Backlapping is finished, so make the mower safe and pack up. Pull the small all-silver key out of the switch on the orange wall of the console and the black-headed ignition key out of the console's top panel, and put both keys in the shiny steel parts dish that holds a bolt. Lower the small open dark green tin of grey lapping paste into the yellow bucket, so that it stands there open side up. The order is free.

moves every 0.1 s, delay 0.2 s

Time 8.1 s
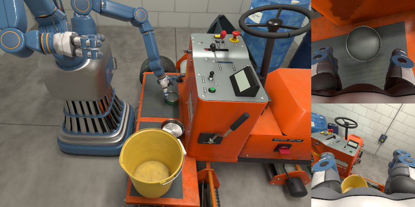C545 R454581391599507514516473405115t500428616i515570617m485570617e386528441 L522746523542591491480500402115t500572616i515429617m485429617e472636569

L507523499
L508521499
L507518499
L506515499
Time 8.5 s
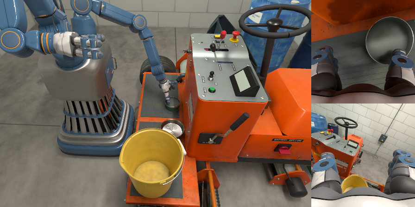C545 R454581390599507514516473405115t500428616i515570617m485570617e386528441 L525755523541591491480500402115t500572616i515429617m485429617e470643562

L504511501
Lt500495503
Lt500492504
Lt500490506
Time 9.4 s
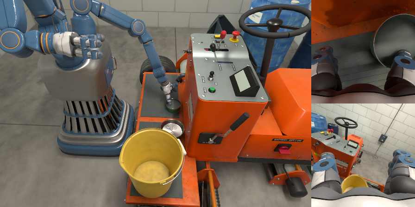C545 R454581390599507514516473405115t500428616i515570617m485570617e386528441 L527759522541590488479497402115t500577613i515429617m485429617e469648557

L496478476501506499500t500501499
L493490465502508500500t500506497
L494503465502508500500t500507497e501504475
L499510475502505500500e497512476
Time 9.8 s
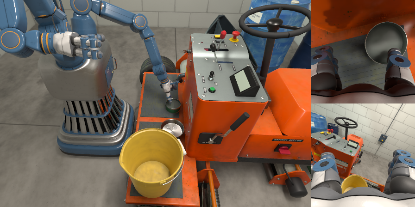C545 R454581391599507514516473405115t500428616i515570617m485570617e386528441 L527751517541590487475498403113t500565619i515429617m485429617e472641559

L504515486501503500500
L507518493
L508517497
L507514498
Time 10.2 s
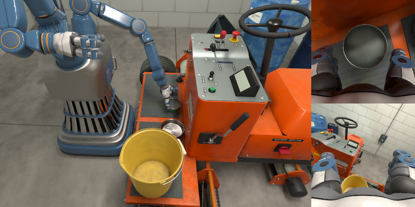C545 R454581391599507514516473405115t500428616i515570617m485570617e386528441 L526754505540591486466500406115t500571616i515429617m485429617e471644548

L505510498
hold
hold
hold
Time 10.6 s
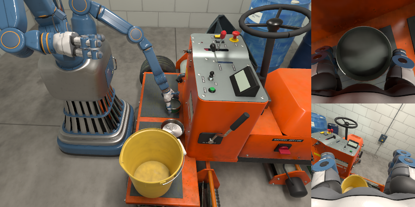C545 R454581390599507514516473405115t500428616i515570617m485570617e386528441 L529761504540591486466500406115t500572615i515429617m485429617e467652541

hold
Li500501500m500501500
Li500505500m500505500
Li500505500m500505500
Li500504500m500504500
Li500504499m500504499
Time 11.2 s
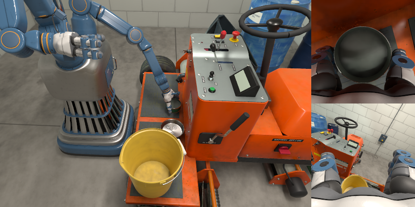C545 R454581390599507514516473405115t500428616i515570617m485570617e386528441 L529761504540591486466500406115t500572616i515433618m485433618e466653541

Li500504500m500504500
Li500504500m500504500
Li500505500m500505500
Li500505500
Li500499500m500505500
Lt500496502i500502501m500502501
Lt500489504i500508501m500507501
Lt500482506i500514501m500512501
Lt500483505i500514501m500514501
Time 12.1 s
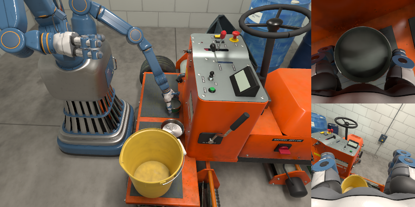C545 R454581390599507514516473405115t500428616i515570617m485570617e386528441 L529761504540591486466500406108t500571616i515440618m485441618e466653541

Lt500485504i500515501m500515501
hold
Li499516501m500516501
hold
L500495501
L500488501
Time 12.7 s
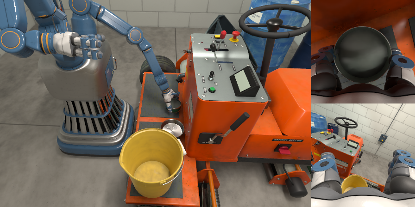C545 R454581390599507514516473405115t500428616i515570617m485570617e386528441 L529761504540591486466501406100t500565618i515441617m485442618e466653541

L498479499
L493471497
L480477494500502500500t500488503m503516501
L466492491500504500500
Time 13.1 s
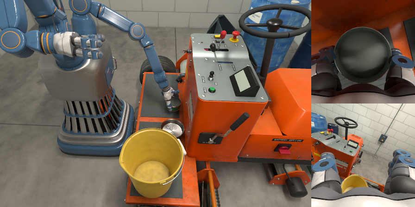C545 R454581390599507514516473405115t500428616i515570617m485570617e386528441 L528755504540591486466500406100t500565618i515441618m483442618e470647543

L459503488500505500500e498505517
L463505488499505500500
L471506491499504500500
L480508494500503500500
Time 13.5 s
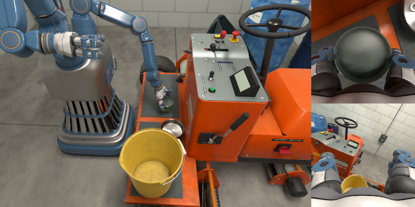C545 R454581390599507514516473405115t500428616i515570617m485570617e386528441 L514753500539590484461500408100t500564618i515442618m484442618e472642551

L488510496
L493511498
L497511500
L499510500
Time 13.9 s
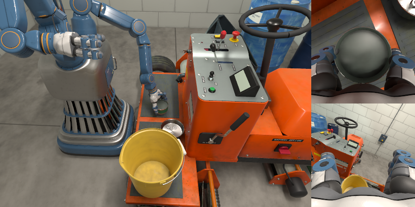C545 R454581390599507514516473405115t500428616i515570617m485570617e386528441 L506757498539590482458500409100t500564618i515442618m484442618e470646552

L500506501
L499502500
hold
Lt500489503i498516501m502516501
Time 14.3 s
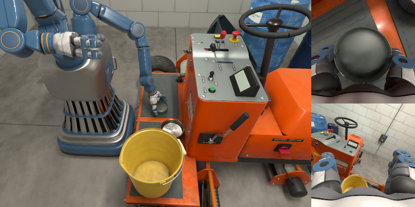C545 R454581390599507514516473405115t500428616i515570617m485570617e386528441 L506761498539590482457501409100t500565618i516442618m485442618e469650551

Lt500490503i498515501m502515501
R503503501500500501500 L501502501t500495502i499507501m501507501
R507509503500500502500 Lt500499500i500499500m500499500
R514518506500500505500 L498497501t500500501
R520525508500500507500 L495489503i499498500m500498500
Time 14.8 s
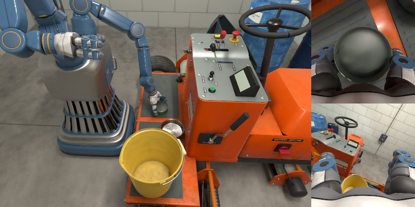C545 R455582391599508514516473405115t500428616i515570617m485570617e386528441 L506761498539590483458501409102t500566618i517442617m485442618e468650550

R524531511499500510500 L491479505t500500501i499498500m500498500
R526537513499500512500 L487470507i499497500m500497500
R527540514500499514500 L486466515500497500500t500502499i499490500m500493501
R527540515500499515500 L487465526500494500500t500503498
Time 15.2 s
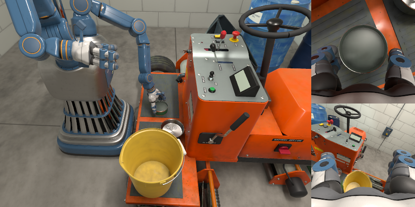C545 R464594395597520514519474405115t500428616i515570617m485570617e388529438 L503755499539590482457500409105t500567618i516439617m485440618e470646554

R526540517500499516500 L489468536500491500500t500504498m500495500e499478542
R525540518500499516500 L492473542500489499500m500496499
R524541519500498516500 L494477545500488499500
R523541519500498517500 L495477547500487499500m500497499
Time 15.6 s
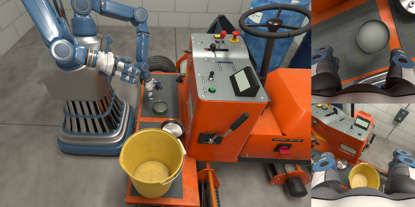C545 R476612402590541516526480406115t500428616i515570617m485570617e391531431 L498740512541590486467500406115t500570616i515429617m485433618e472635569

R521541521500498517500 L495477547500487499500t500501500
R519541523500498517500 L495477546500487499500e484480538
R517541524499498517500 L495478546500487500500e482480536
R516541525499498516500 L495478547500487500500
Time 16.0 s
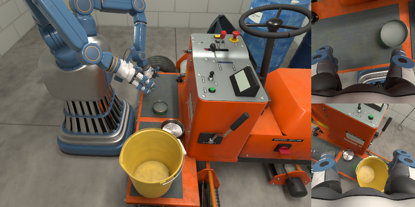C545 R487630411576562520534488407115t500428616i515570617m485570617e399536422 L496730532544589494486501401115t500572616i515429617m485430617e468627587

R513541527499499514500 L494478546500488499500
R511541528499499513500 L494477546500488499500
R508540530498499513500 L495477546500487499500
R506539532498499512500 L495478545500487499500
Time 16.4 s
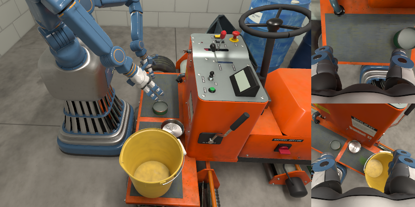C545 R493648422559578521538496408115t500428616i515570617m485570617e412544414 L493720553546589502505500400115t500572616i515429617m485430617e460617602

R502539533498500510500 L495480541500489499500
R500538534498500509500 L495483535500491499500e479479517
R499537533498501508500 L497486527500492500500e483486512
R500537536497501507500 L498491519500494500500e489490507
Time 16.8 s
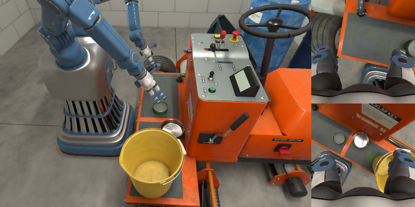C545 R496666436545587519539500408115t500428616i515570617m485570617e428554411 L491711572546588510523500403115t500572616i515429617m485430617e450605612

R501538534497501506500 L499495511
R501539533498501505500
R501539534498502504500
R502539533497502504500
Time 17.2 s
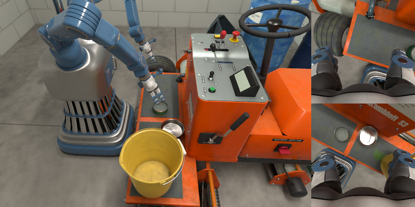C545 R496683451536592515538501408115t500428616i515570617m485570617e441570408 L490707578545588513529500404115t500572616i515429617m485430617e445600616

R503539532497502504500e531543517
R503540532497502504500e528544520
R504540532497502504500
R504540532498503504500
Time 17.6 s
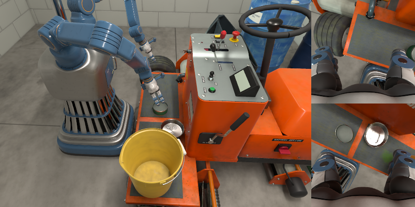C545 R498701466530595511535499406115t500428616i515570617m485570617e456589413 L491707578545588513529500404115t500572616i515429617m485430617e445600616

R505540532498503504500
R505541530498502505500
R506540530498502505500e513538536
R507540530498502506500e508539535
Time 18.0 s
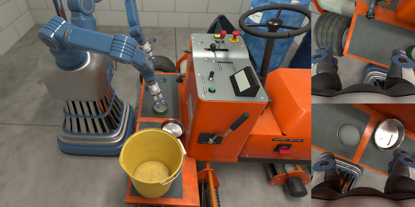C545 R500719480524597506531498405115t500428616i515570617m485570617e466607426 L491707578545588514529500404115t500572616i515429617m485430617e445600616

R506537527499501506500
R506531523500500506500
R505523517500500505500
R503516512500501503500
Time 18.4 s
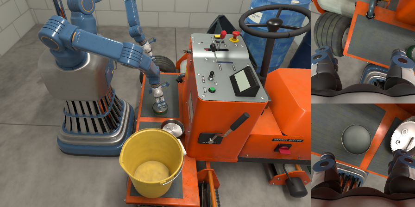C545 R503736492514599503530499404115t500428616i515570617m485570617e471624442 L491707578545588514529500404115t500572616i515429617m485430617e445600616

R502509507
R501503502500500500500
hold
hold
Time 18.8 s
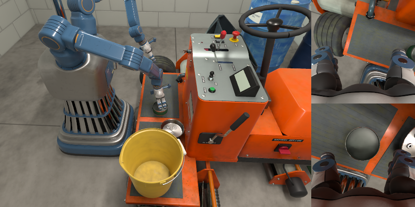C545 R504742496510599503529500404115t500428616i515570617m485570617e470632449 L491707578545588514529500404115t500572616i515429617m485430617e445600616

hold
R500501500
R500508500
R501516501
R501523501
R502526501
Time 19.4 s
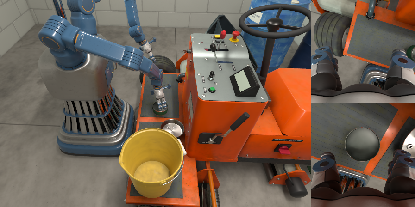C545 R505744496510599503529500404115t500428616i515570617m485570617e470633450 L491707578545588514529500404115t500572616i515429617m485430617e445600616

R502525501
R502522501
R502518501
R501514501
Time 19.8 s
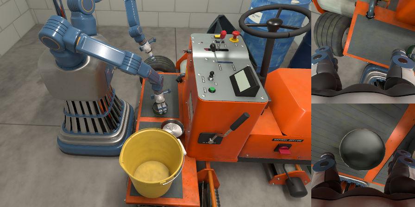C545 R505755497510599503529500404115t500428616i515570617m485570617e467643455 L491707578545588514529500404115t500572616i515429617m485430617e445600616

R500508500
hold
hold
Ri500497500m500497500
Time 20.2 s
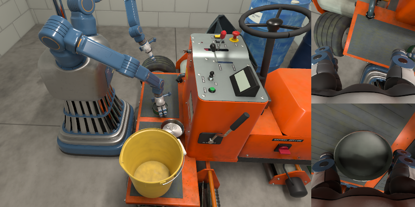C545 R506761497510599504529500404115t500427615i515570617m485570617e464649458 L491707578545588514529500404115t500572616i515429617m485430617e445600616

Ri500495500m500495500
hold
Ri500496500m500496500
Ri500496500m500496500
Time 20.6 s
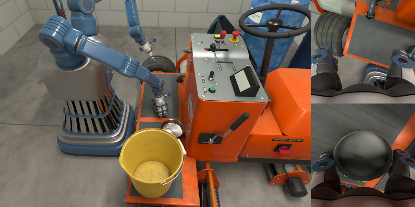C545 R506761497510599503529500404115t500427615i515566618m485566618e464649458 L491707578545588514529500404115t500572616i515429617m485430617e445600616

Ri500496500m500496500
Ri500496499m500496499
R500500501i500502499m500496499
Rm500496500
Rt500504502i500497501m500498501
Rt500510505i500490502m500493502
Rt500517506i500485502m500487502
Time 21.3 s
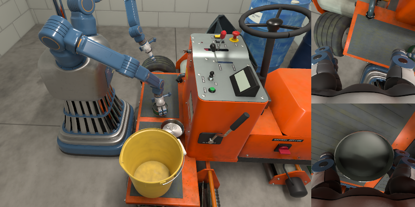C545 R506761497510599503529500404111t500428615i515563617m485560617e464649458 L491707578545588514529500404115t500572616i515429617m485430617e445600616

Rt500517506i500485502m500485502
Rm501484502
Rt500514504
hold
Ri499485502
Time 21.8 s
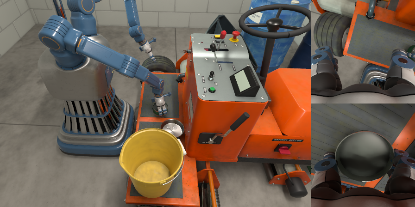C545 R506761497510599503529500404105t500433618i516561618m484560618e464649458 L491707578545588514529500404115t500572616i515429617m485430617e445600616

R500499499
R500491499
R500482499
R500470495500501500500
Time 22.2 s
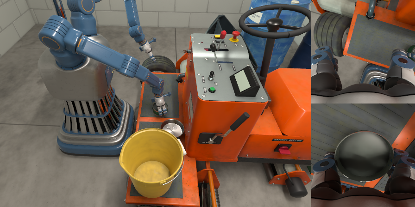C545 R506761497510599503529500404103t500434618i516560618m485559618e464649459 L491708578545588514529500404115t500572616i515429617m485430617e445600616

R499462488500503500500i498489500m502485500
R497460476500506500500t500511501i499493499m500491499
R495462467500509501500t500510499i500493499m500494499
R495463462500510501500t500486495i501502499m499501499e499465459
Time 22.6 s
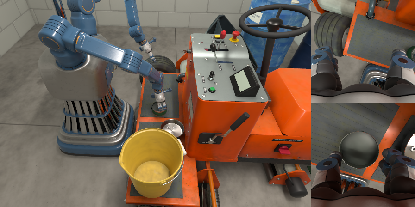C545 R506747493511599503526500403079t500445621i515547619m485546619e469638451 L491707578545588513529500404115t500572616i515429617m485430617e445600616

R497474471500508500500t500487495i500498499m500496499
R498489488t500490495i500495499m500495499
Rt500497497i500495499 L500500501
Rt500501499i500495500m500495500
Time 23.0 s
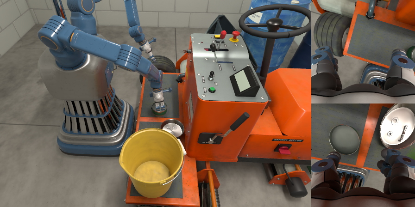C545 R504734480511599502514500401082t500439618i515545618m485543618e469623436 L491707578545588514529500404115t500572616i515429617m485430617e445600616

R500500500t500503499i500495500m500495500
Rt500504500i500495500m500495500
Rt500504500i500495500m500495500
Rt500505500i500495500m500495500
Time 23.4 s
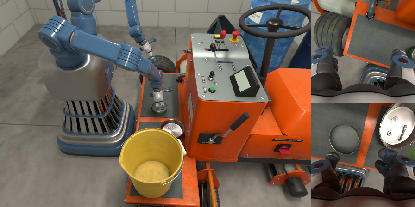C545 R504734480511599501514500401075t500440616i515539617m485537618e469623436 L491708579545588514529500404115t500572616i515429617m485430617e445600616

Ri500495500m500495500
Rt500504500i500495500m500495500 L500500499
Rt500504500i500495500m500495500
Rt500505500i500495500m500495500
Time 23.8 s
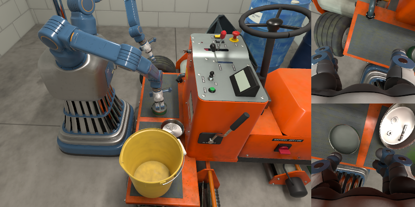C545 R504734480511599501514500401065t500445616i515533617m485532618e469623436 L491708579545588514529500404115t500572616i515429617m485430617e445600616

Ri500495500m500495500
Rt500505500i500495500m500494500
Rt500505500i500495500m500494500
Rt500505500i500495500m500494500
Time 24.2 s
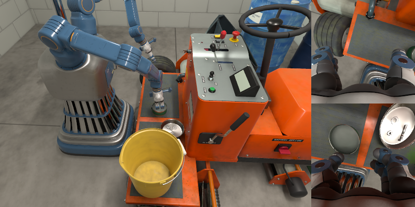C545 R504734480511599501514500401055t500449616i515528618m485526618e469623436 L491708578545588514529500404115t500572616i515429617m485430617e445600616

Rt500505500i500494500m500494500
Rt500505500i500494500m500494500
Rt500505500i500494500m500494500
Rt500505500i500494500m500494500
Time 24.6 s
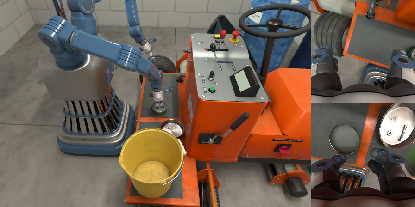C545 R504734480511599501514500401044t500455616i515523618m485520618e469623436 L491708578545588514529500404115t500572616i515429617m485430617e445600616

Rt500505500i500494500m500492502
Rt500505500i500494500m500492502
Rt500505500i500492502m500491500
Rt500505500i500492502
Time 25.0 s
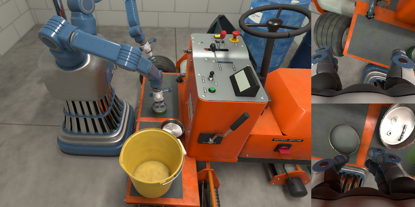C545 R504734480511599501514500401033t500460616i515517618m485514620e469623436 L491708578545588514529500404115t500572616i515429617m485430617e445600616

Rt500506500i500492500
Rt500506500i500492498
Rt500506500
Rt500506500
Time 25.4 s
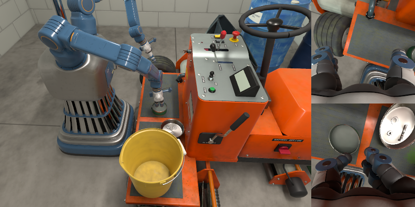C545 R504734480511599501514500401019t500466616i515510621m485506619e469623436 L491708578545588514529500404115t500572616i515429617m485430617e445600616

Rt500506500
Rt500506499
Rt500506500
Rt500505500
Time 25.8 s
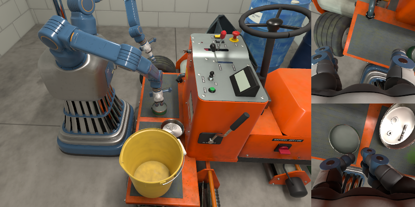C545 R504734480511599501514500401009t500473616i515504618m485505618e469623436 L491708578545588514529500404115t500572616i515429617m485430617e445600616

Rt500505500
Rt500504500i500508501m500507501
Rt500497500i500519500m500518499
Rt500491500i500524500m500523500
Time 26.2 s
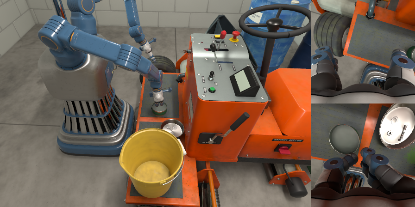C545 R504734480511599501514500401003t500479616i515504618m485505618e469623436 L491708578545588514529500404115t500572616i515429617m485430617e445600616

Rt500487500i500523500m500527501
Rt500486500i500522500m500523500
Rt500484500i500519500m500521499
Rt500482500i500520500m500520499
